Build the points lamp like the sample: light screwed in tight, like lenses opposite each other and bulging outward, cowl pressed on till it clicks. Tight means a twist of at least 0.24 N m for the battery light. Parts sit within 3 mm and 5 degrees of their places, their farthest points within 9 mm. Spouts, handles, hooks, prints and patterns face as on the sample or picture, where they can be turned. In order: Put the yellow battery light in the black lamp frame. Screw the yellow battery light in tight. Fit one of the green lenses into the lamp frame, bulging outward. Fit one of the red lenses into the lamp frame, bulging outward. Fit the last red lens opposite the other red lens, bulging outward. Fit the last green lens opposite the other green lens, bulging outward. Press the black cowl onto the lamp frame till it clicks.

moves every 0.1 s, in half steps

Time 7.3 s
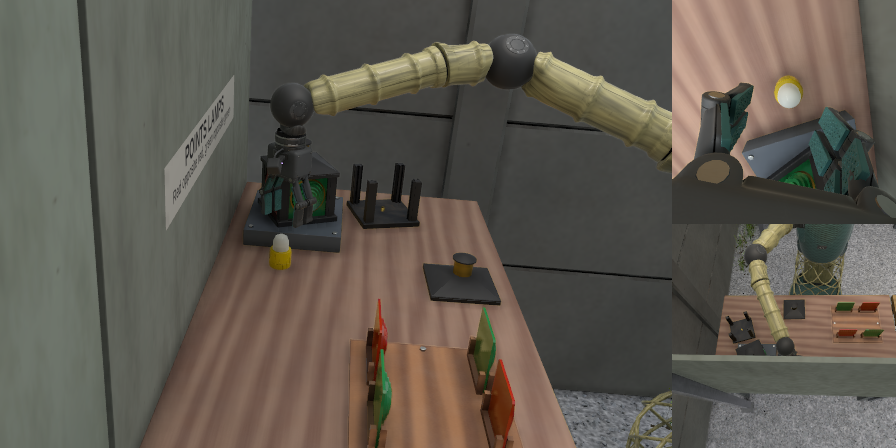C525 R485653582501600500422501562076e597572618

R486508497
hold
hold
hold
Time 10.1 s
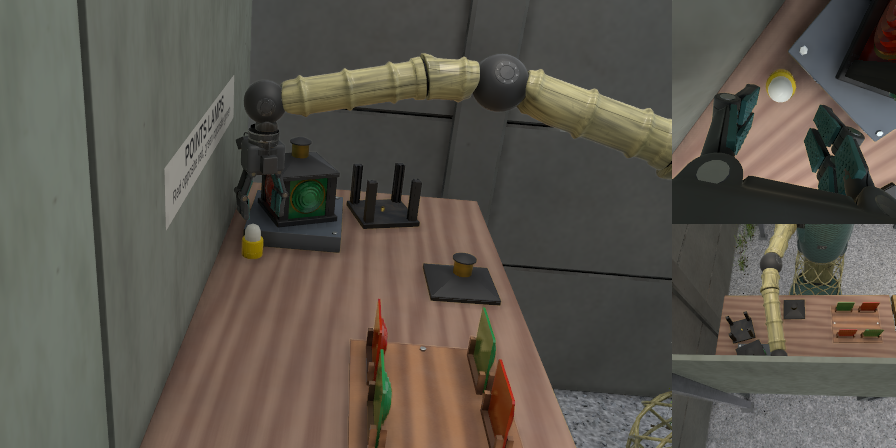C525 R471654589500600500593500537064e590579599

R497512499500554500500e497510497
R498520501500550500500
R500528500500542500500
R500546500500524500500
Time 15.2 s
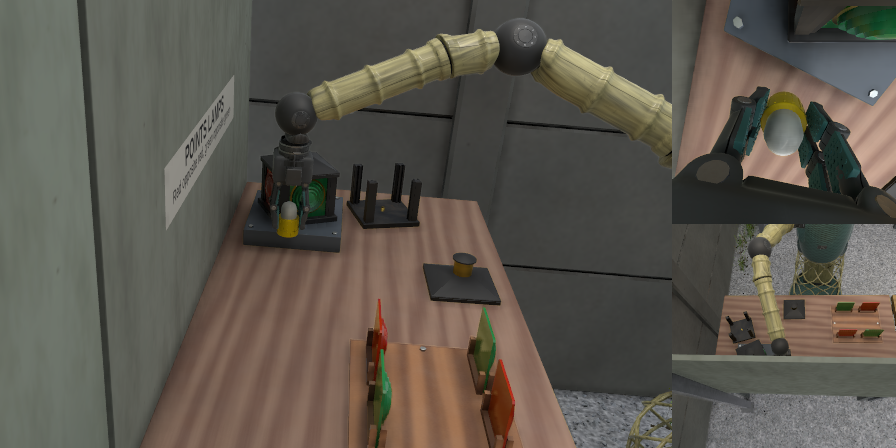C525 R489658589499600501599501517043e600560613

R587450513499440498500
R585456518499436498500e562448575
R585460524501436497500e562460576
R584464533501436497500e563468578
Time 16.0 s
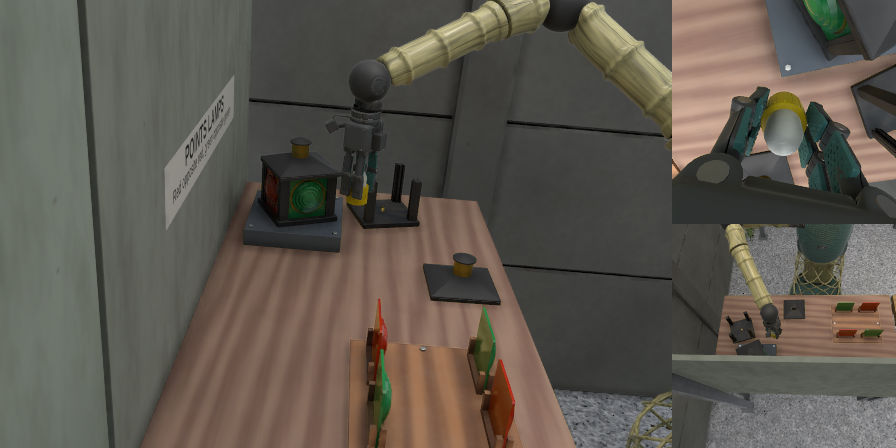C525 R525641602499600500545500590043e629543646

R567478566499434498500e568508580
R561482573499436498500e568516579
R555484579502436499500e564524574
R544490584502436499500e561530568
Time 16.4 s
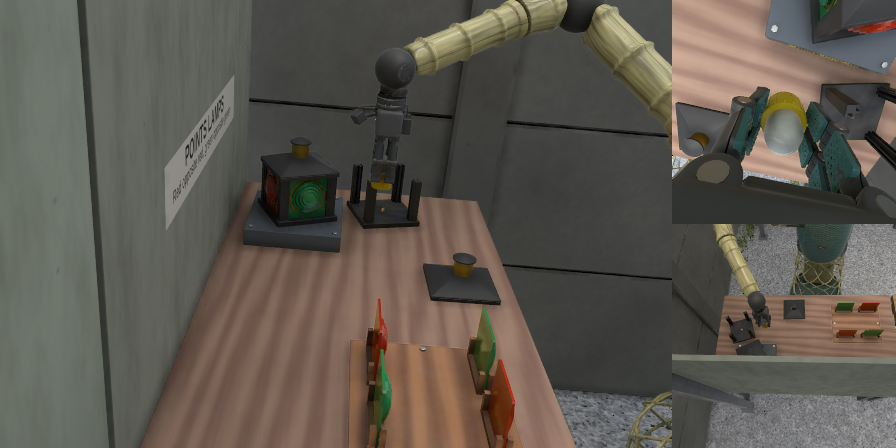C525 R537638615500600499504501600043e644546663

R536494587502436499500e555536564
R529498594502436499500
R520500595502436499500
R512502594500440500500
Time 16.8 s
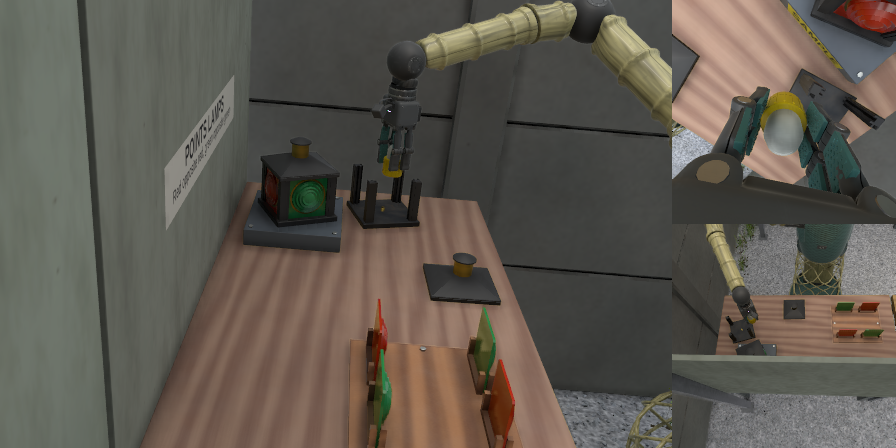C525 R545637637500600500452500587043e656554675

R506504592502446499500e530540538
R500506582502462499500
R497506570502478499500
R496504549
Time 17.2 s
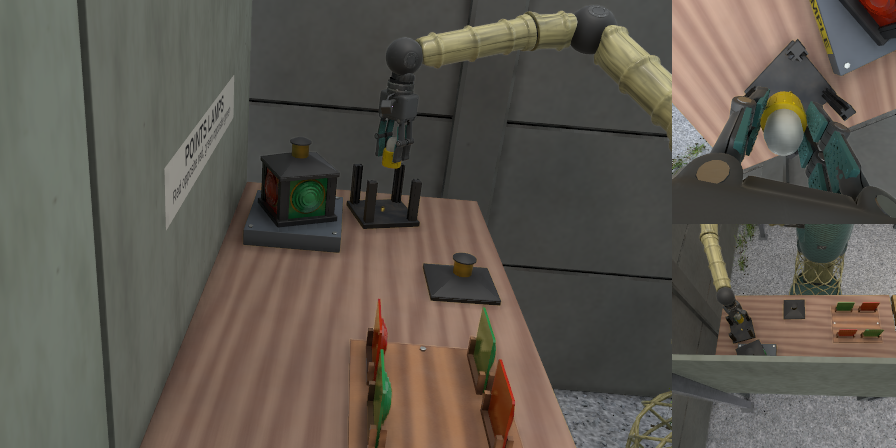C525 R545638655500600500428500569043e661560682

R497502531
R497500514
R499500503500500500500
hold
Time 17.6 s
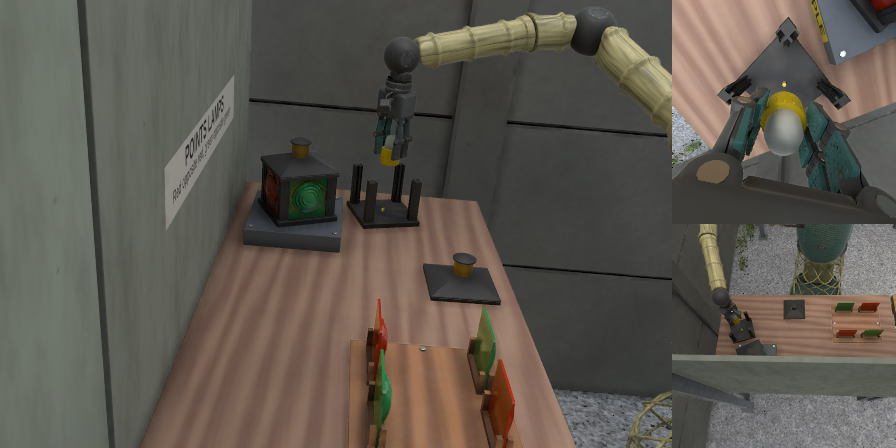C525 R545639660500600500427500569043e661561682

hold
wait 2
R500496496
hold
hold
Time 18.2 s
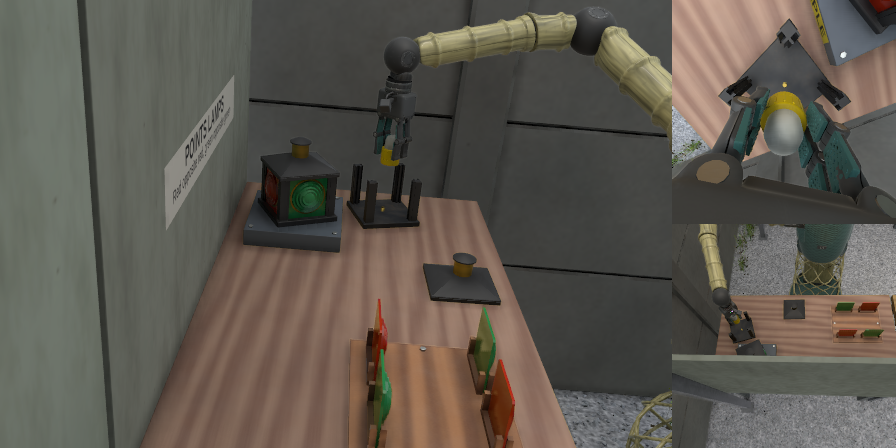C525 R545639659500600500427500569043e661561682

hold
R499518496
R496542495
R494566496e487526505
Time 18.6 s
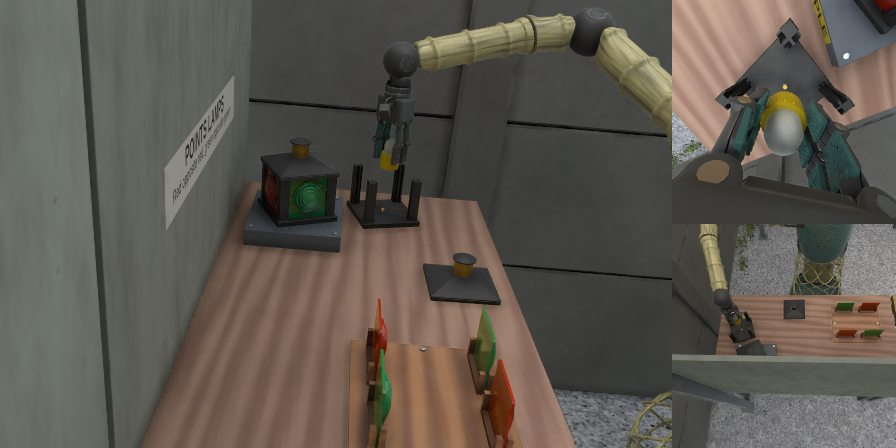C525 R545643659500600500427501569043e660562682

R494578496e485532506
R499582498e485530506
R501576497e487528505
R501560497
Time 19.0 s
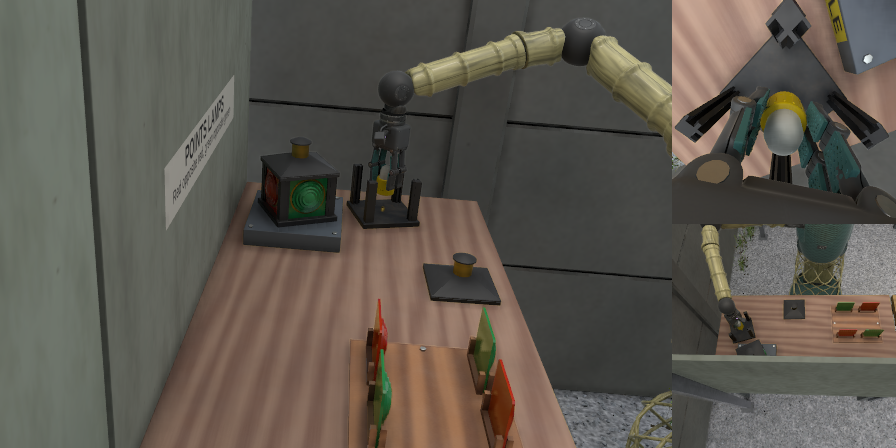C525 R544659658501600500427501569043e656569683

R500546500
R500528500
R501520497
R501514497
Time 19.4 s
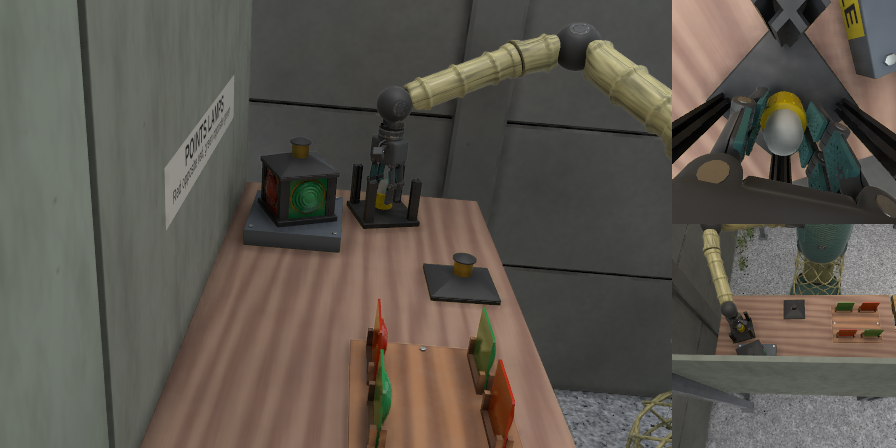C525 R544668658500600500427501569043e654571683

R501512497
R499506498
hold
hold
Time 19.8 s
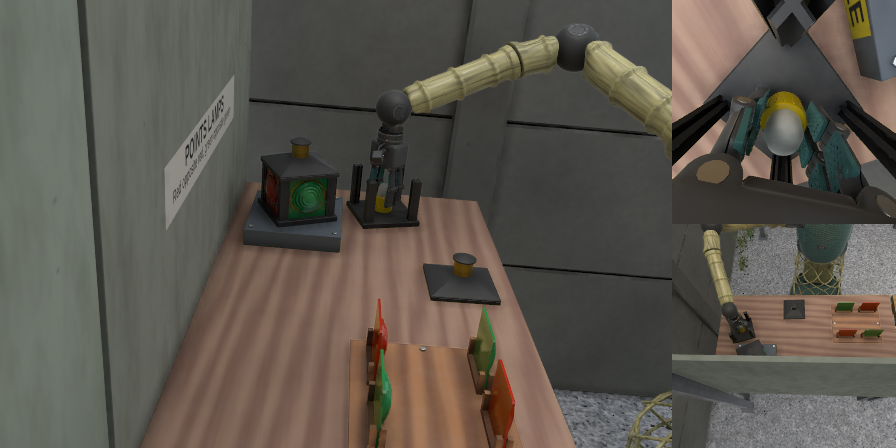C525 R544670658501600500427501569043e653572683

hold
R500500500501528502500
R500500500501560502500e501492497
R499500498501582502500
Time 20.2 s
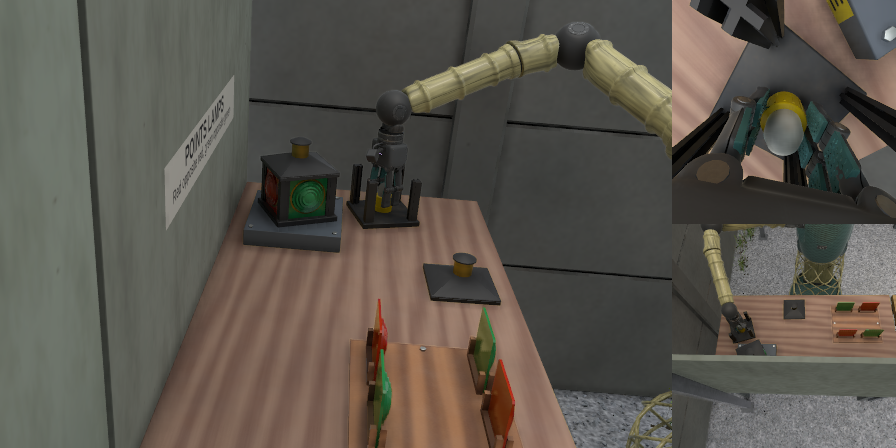C525 R544670658501600499451501587043e653571682

R499500498501588502500e497484493
R499500498501570502500
R501500497501548502500
R501500497501534502500
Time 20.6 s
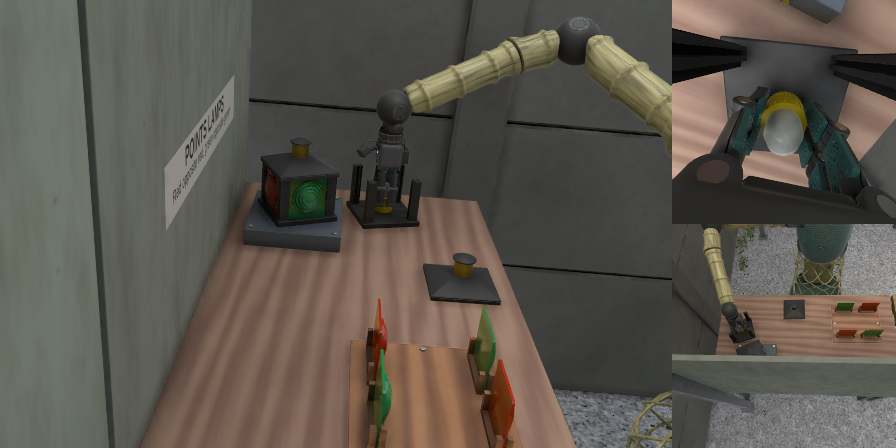C525 R544671658500600499495501600043e653567681

R500500500501532502500
R500500500501534502500e499496498
R500500500503538501500
R499500498500560500500e497488493
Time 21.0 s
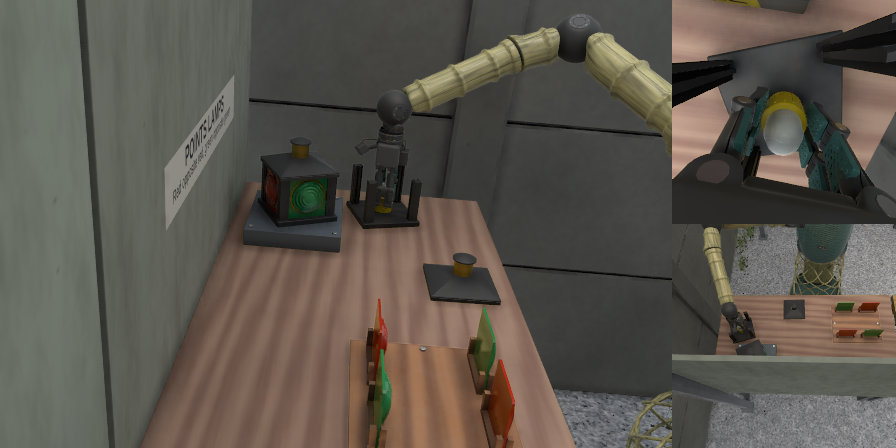C525 R544671658500600499524501597043e652566680

R499500498500580500500
R499500498502570499500
R499500498500546500500e497488493
R500500500500534500500
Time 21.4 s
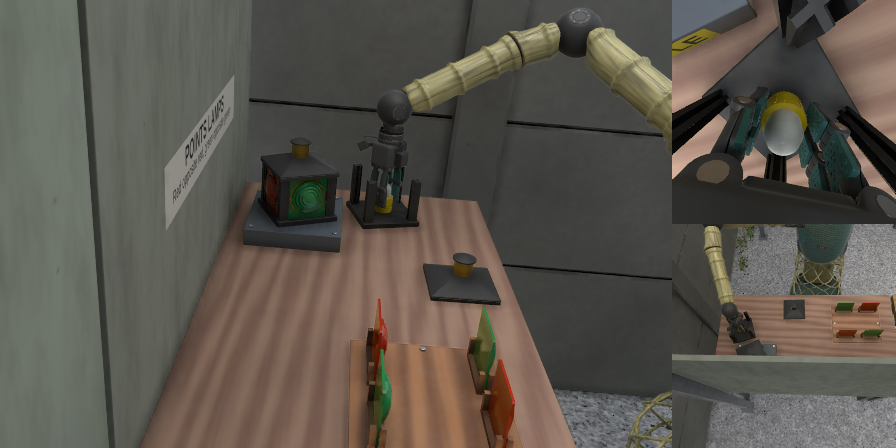C525 R544671658500600499564500577043e651562677

R500500500500532500500
R500500500500534500500e498494494
R500500500500538500500
R500500500500560500500e493484488
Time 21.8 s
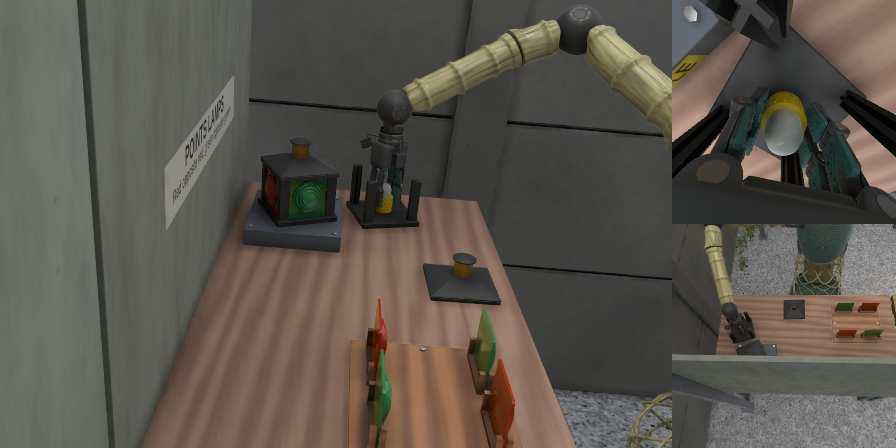C525 R544671658500600500584500555043e650560676

R499500498500584500500
R499500498500596500500e489472477
R499500498500596500500
R500500500500572500500
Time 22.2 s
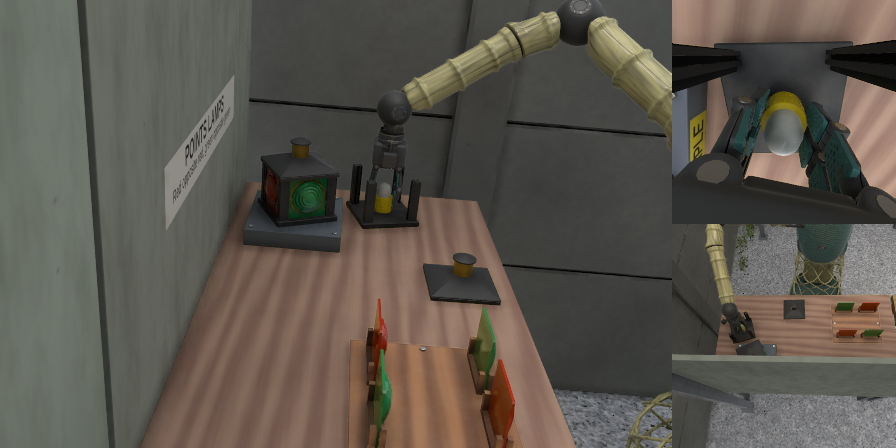C525 R544671658500600500599500490043e648554671

R500500500500546500500e493486488
R500500500500534500500
R500500500500532500500
R499500498500532500500e496492491
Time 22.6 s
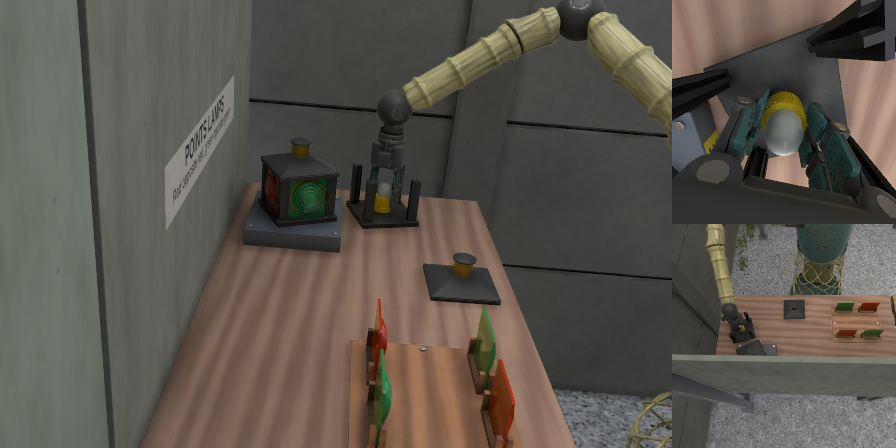C525 R544671658500600500594500466043e646551668

R499500498500536500500
R499500498500548500500
R499500498500558500500e490480480
R499500498500540500500
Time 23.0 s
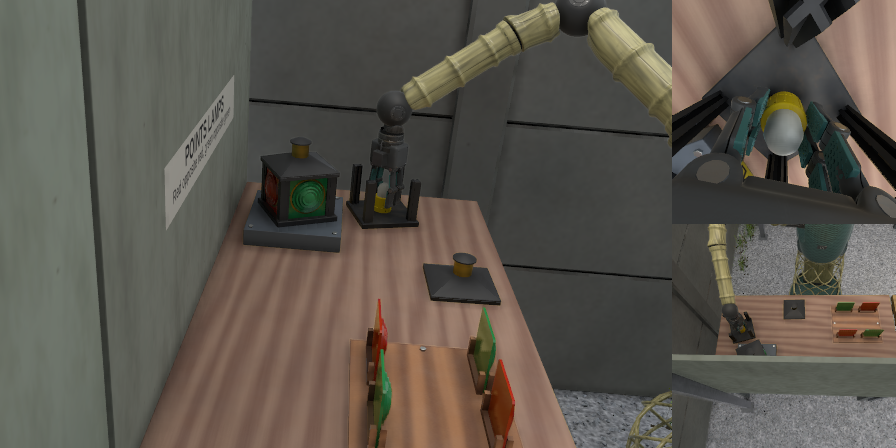C525 R544671658500600500574500433043e644548664

hold
hold
R500498500500468500516
R500498500500434500500e515524526
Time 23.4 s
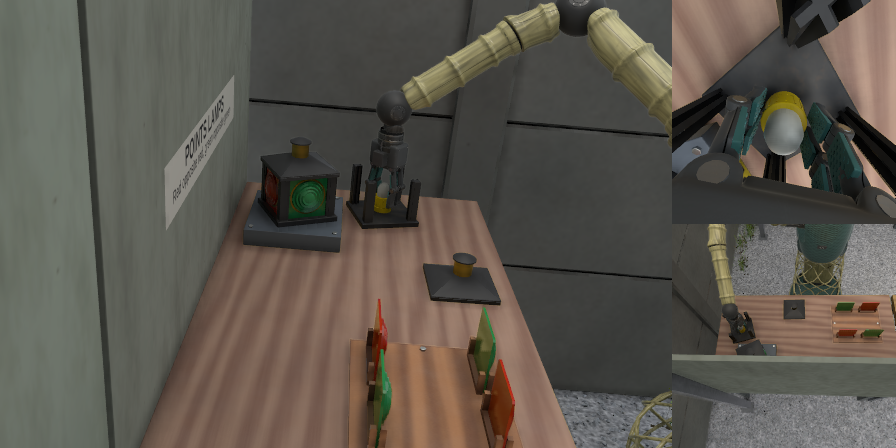C525 R544671658500600500583500444059e645548664

R502498499500412500500
R502500499500398500500e518536536
R499498498500392500500
R500500500500392500500e515538533
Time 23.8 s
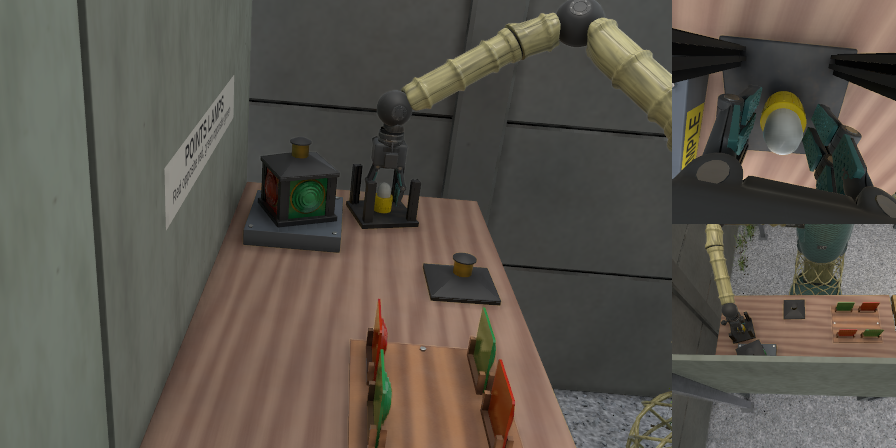C525 R544671658500600500599500516060e648555672

R500498500500392500500
R502500499500392500500e513534527
R501500497502392499500
R499500498500392500500e511532522
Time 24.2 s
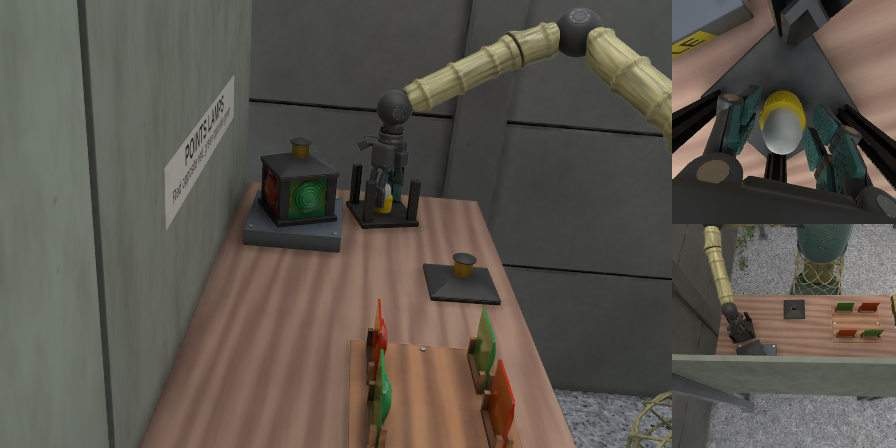C525 R544670658500600500556500583060e651562677

R499498498500392500500
R502500499500394500500e509528518
R501498497500394500500
R501500497500398500500e508526514
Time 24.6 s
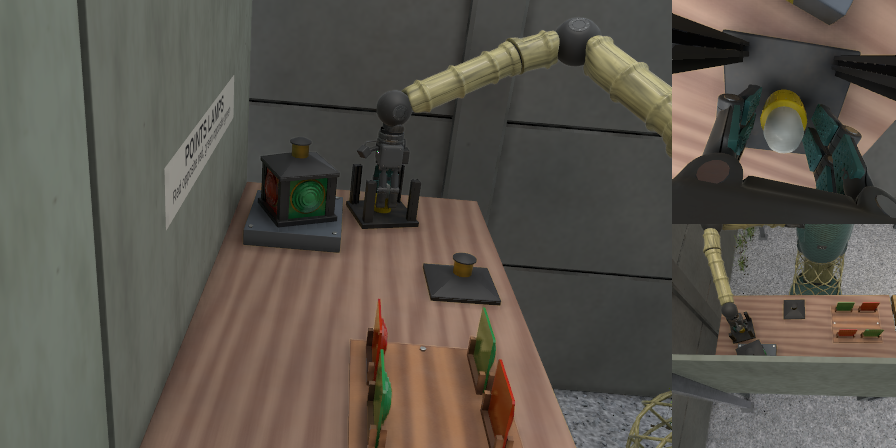C525 R544670658500600500479500598060e653568681

R499498498501398502500
R500500500501398502500e507522512
R500500500500398500500
R501500497502396499500e504520509
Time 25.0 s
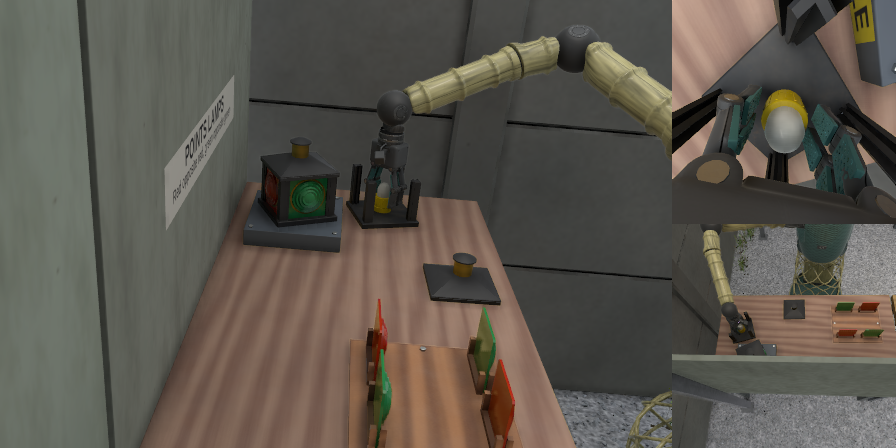C525 R544671658500600500417500556060e654572683

R499498498500396500500
R502500499500398500500e504520509
R502500499500398500500
R501500497500398500500e503516507
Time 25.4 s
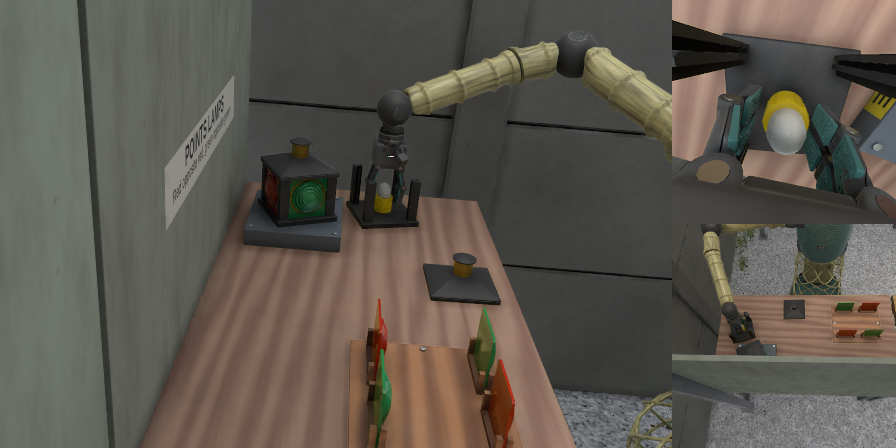C525 R544671658500600500402500482060e655576685

R499498498501398502500
R499498498501398502500e505516507
R502500499500398500500
R500500500500396500500e502516506
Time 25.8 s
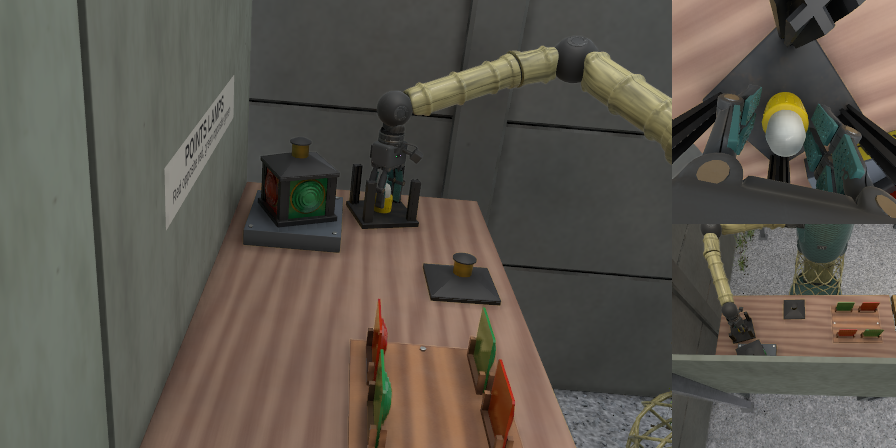C525 R544671658500600500442500419060e656580686

R499498498500402500500
R501498497500412500500e500514504
R501498497500432500460
R500500500500464500460
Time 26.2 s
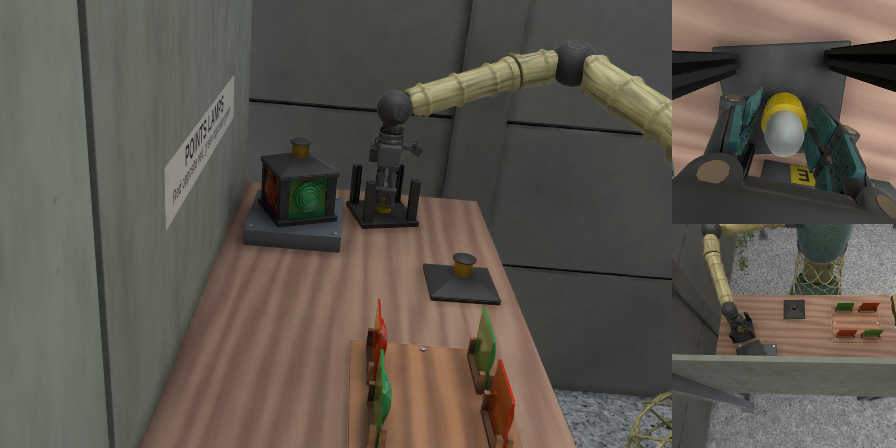C525 R544671658500600500493500400058e656582687

R499498498501488502460
R499498498501498502490
R499500498502500499490
R499500498502502499490
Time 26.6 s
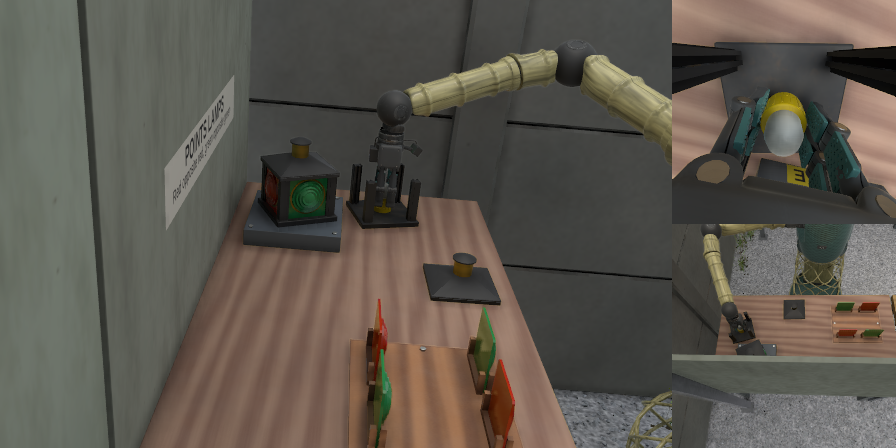C525 R544671658500600500499500400044e656582687

hold
hold
hold
R500500500500532500500
R500500500500566500500e499494498
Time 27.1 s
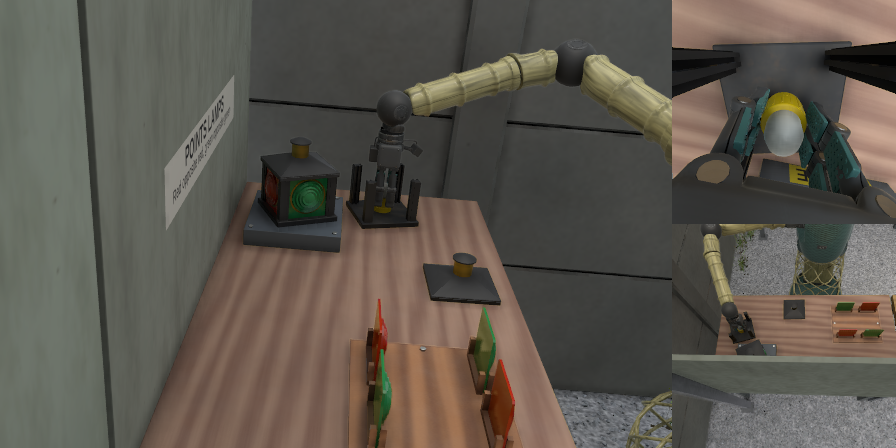C525 R544671658500600499495499400044e656582687

R499500498502586499500
R501500497500598500500e499490496
R502500499500602500500
R502500499500602500500e499490496
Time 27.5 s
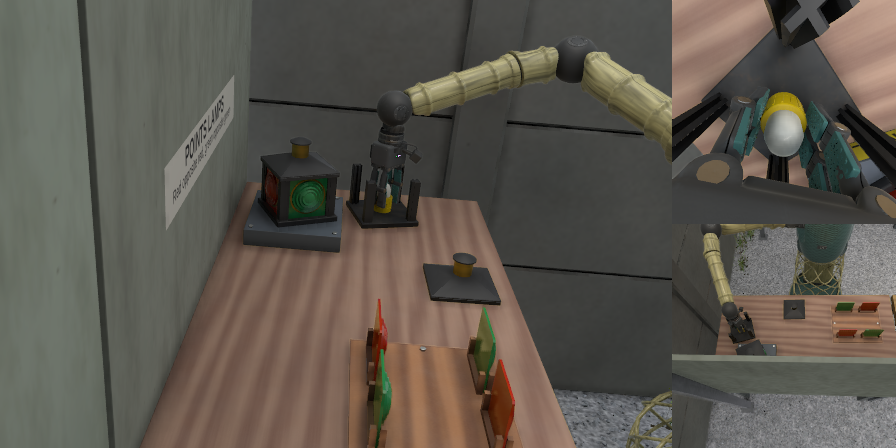C525 R544671658500600500427500431044e656579686

R500500500500602500500
R500500500500602500500
R500500500500604500500e495486493
R502498499500604500500
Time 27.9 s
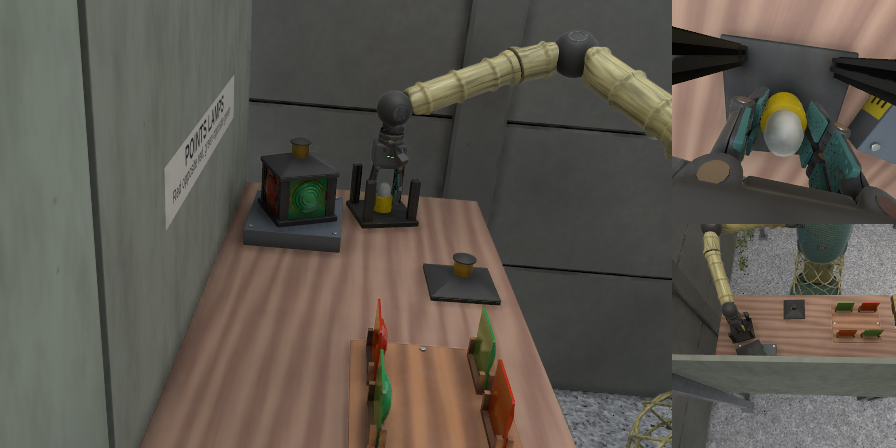C525 R544671658500600500400500491044e655576685

R502498499500604500500e495486493
R501498497500602500500
R501498497498602501500
R501498497498604501500e496482491
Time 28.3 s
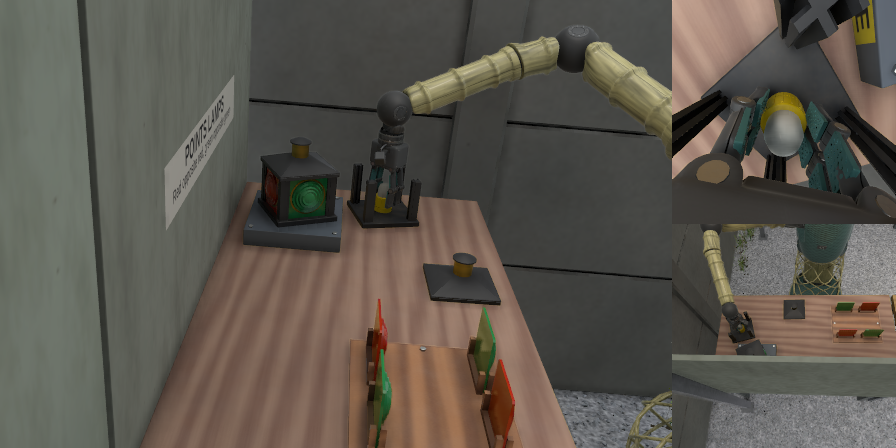C525 R544671658500600500429500571044e654572683

R501498497498602501500
R500498500498602501500e494484491
R499498498498604501500
R499498498498606501500e493480488
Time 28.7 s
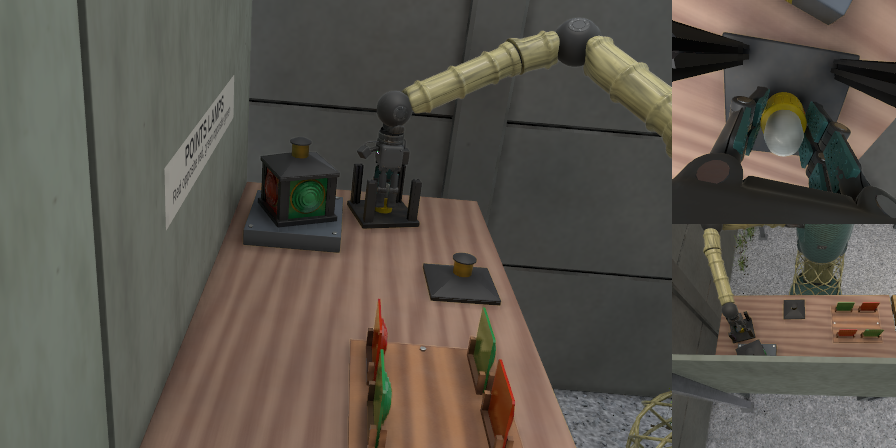C525 R544671658500600500489500599044e652567680

R499498498498608501500
R501498497498608501500e495478487
R501498497498608501500
R500498500498608501500e493474483
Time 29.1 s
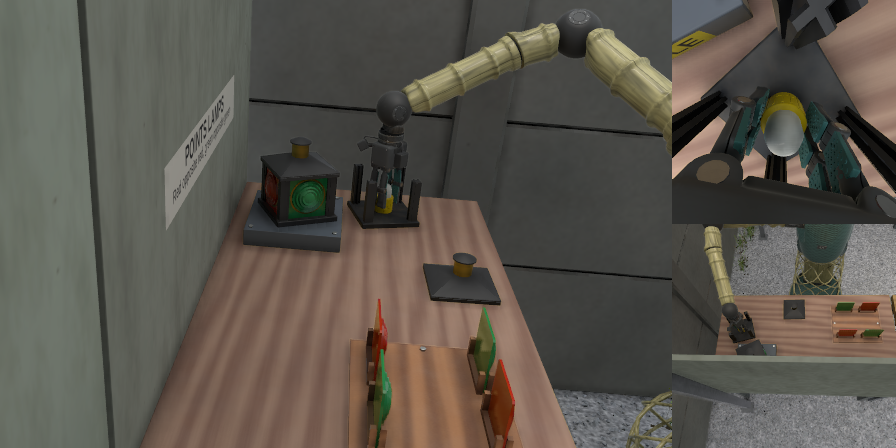C525 R544671658501600500572499570044e650561676

R499498498499606503500
R499498498499608503500e492472480
R499498498499608503500
R499498498499608503500e490468474
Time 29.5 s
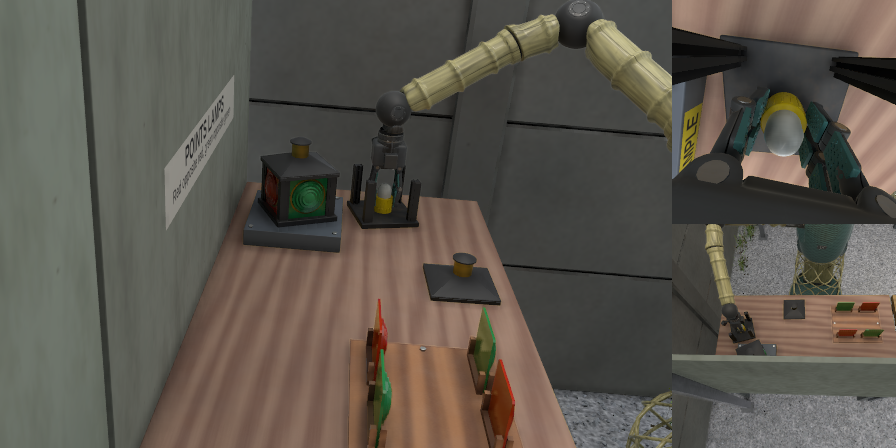C525 R544671658501600500600499507044e648555671

R499498498501604502500
R500498500501590502500e489470472
R500498500501570502500
R500498500501536502500
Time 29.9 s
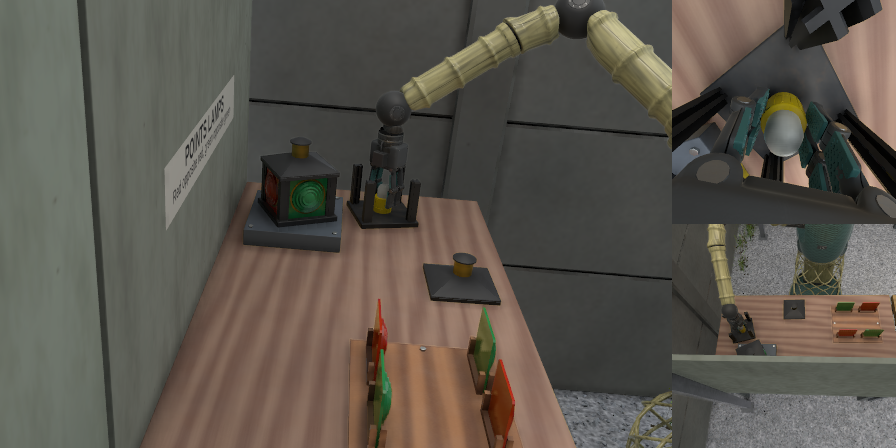C525 R544671658501600499576499435044e645549665

hold
hold
R500498500501468502515e510510515
R499496498501434502500
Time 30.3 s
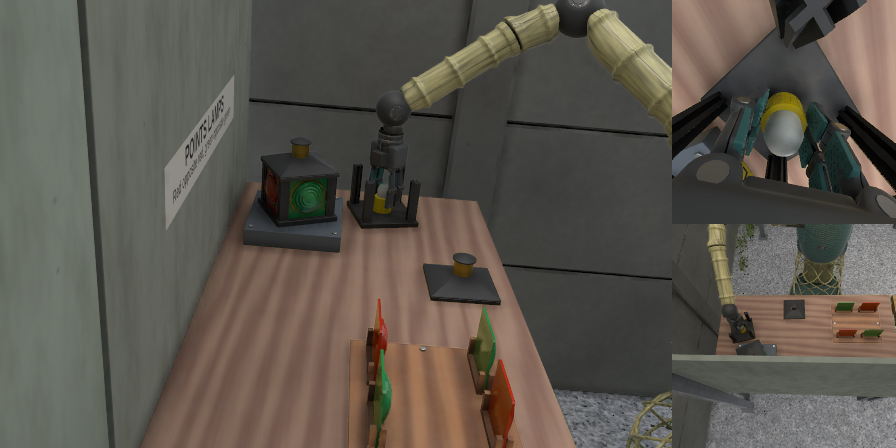C525 R544671658501600499579499439045e645549666

R500496500501412502500e517530532
R499498498501398502500
R502502499501392502500e518536534
R502502499500392500500e515538533
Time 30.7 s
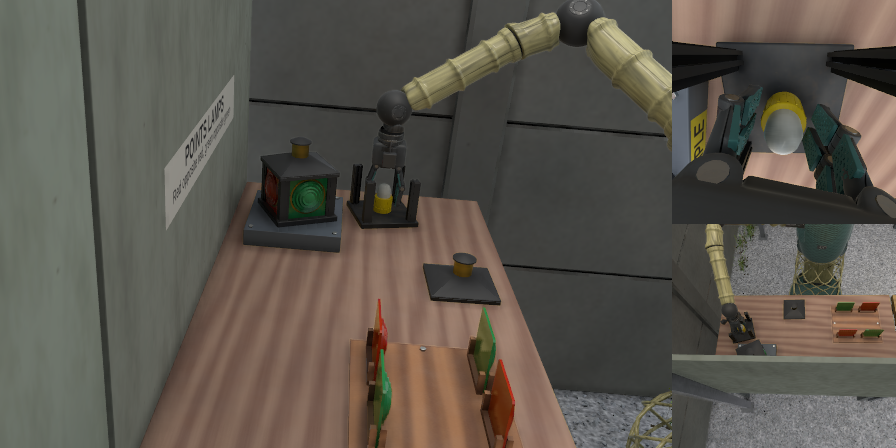C525 R544671658500600500600500507059e649556672

R502500499502392499500
R499500498500392500500e511534523
R499498498500392500500
R502500499500392500500e511532522
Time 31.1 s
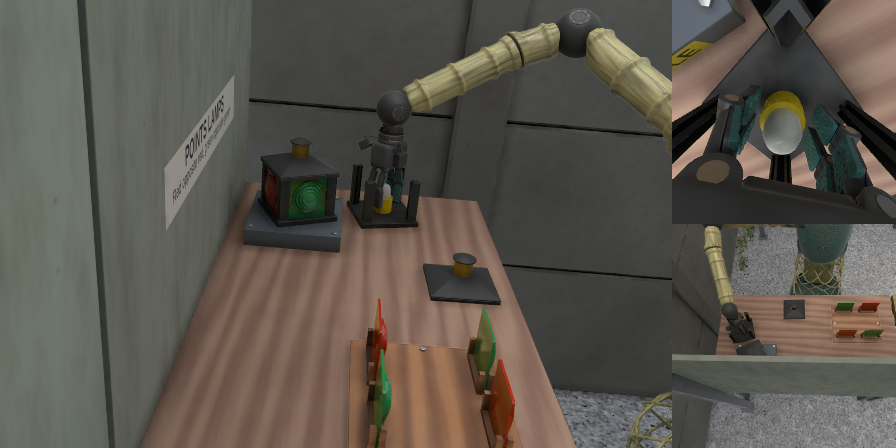C525 R544671658500600500564500577059e651563678

R501500497500392500500
R499500498500392500500e508526516
R499498498501396502500
R502498499501398502500e508524514
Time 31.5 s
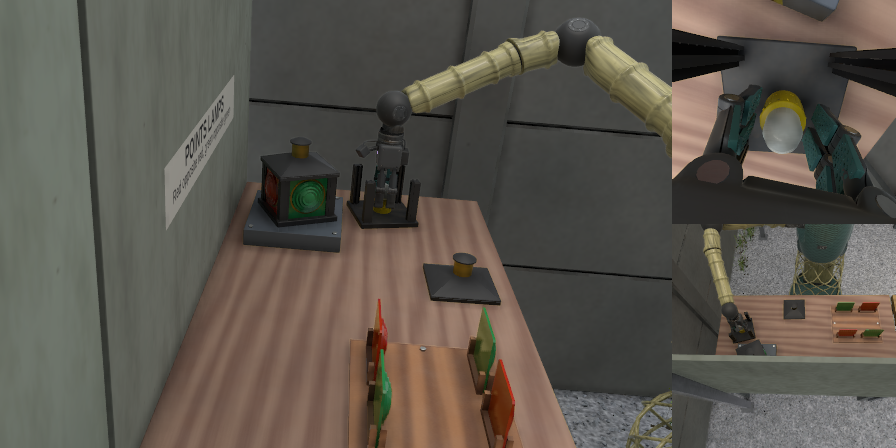C525 R544671658500600499498501600059e653568681

R501498497502398499500
R500502500502398499500e504524511
R499500498500396500500
R502500499500398500500e506520510
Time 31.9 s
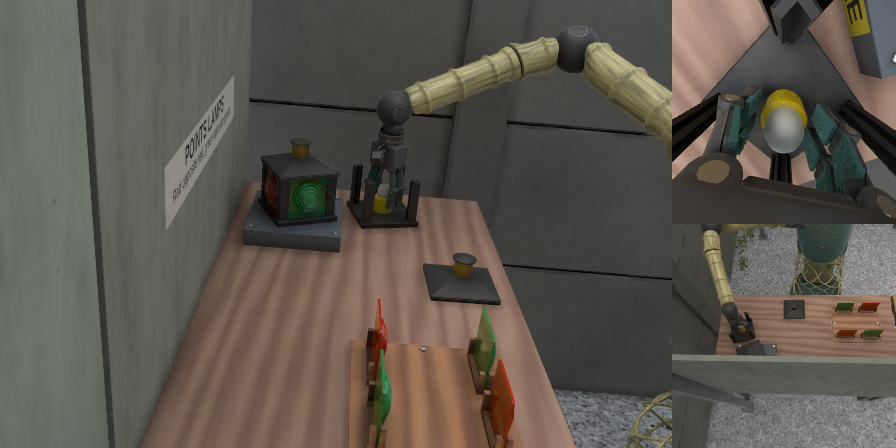C525 R544671658500600500423500563059e654573684

R502498499500396500500
R499498498500398500500e504520509
R499498498500398500500
R500500500500398500500
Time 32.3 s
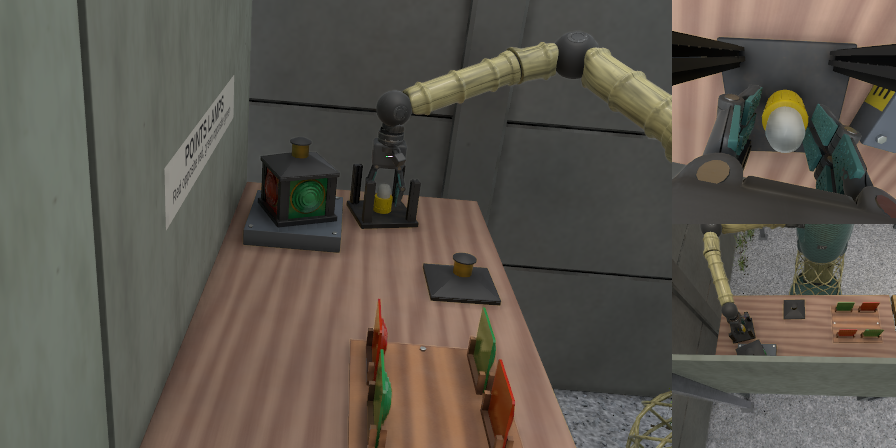C525 R544671658500600500400500491059e655577685

R499498498500398500500e505516507
R501498497501396502500
R502500499501396502500
R500500500500396500500e502514506
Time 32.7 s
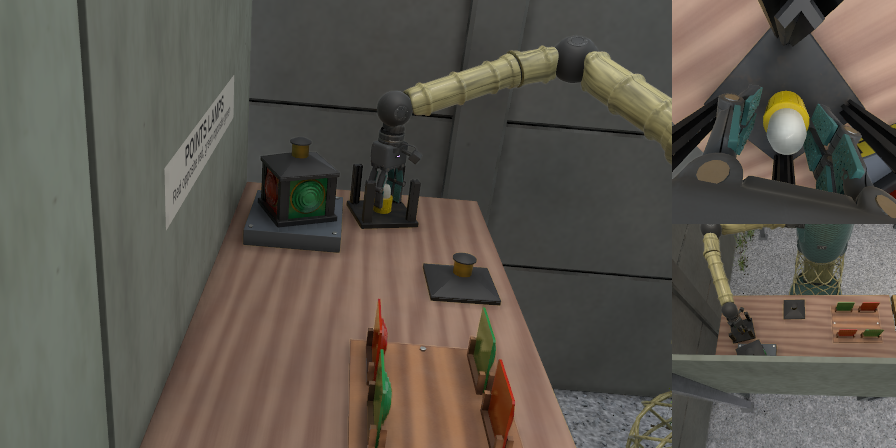C525 R544671658500600500428500430059e656580687

R499500498500402500500
R501500497500412500500
R501498497502432499460e501512504
R501498497502464499460
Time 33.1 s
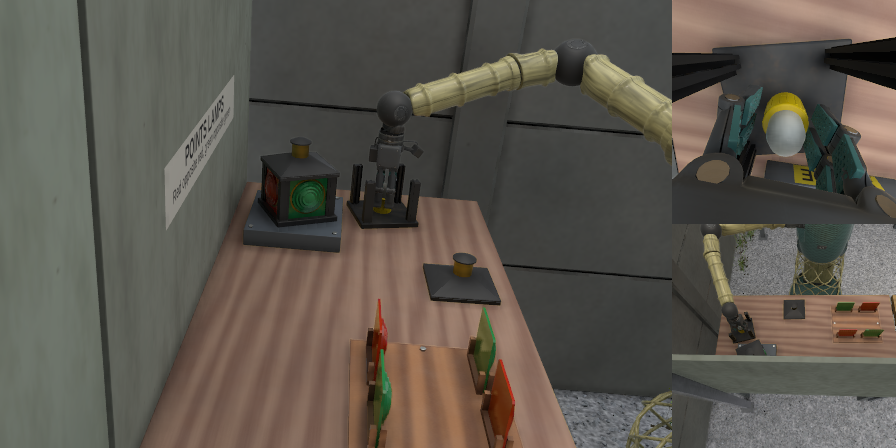C525 R544671658500600500489500401059e656582687

R499500498500490500460
R500500500500500500490
R500500500500500500490
R500500500500500500490
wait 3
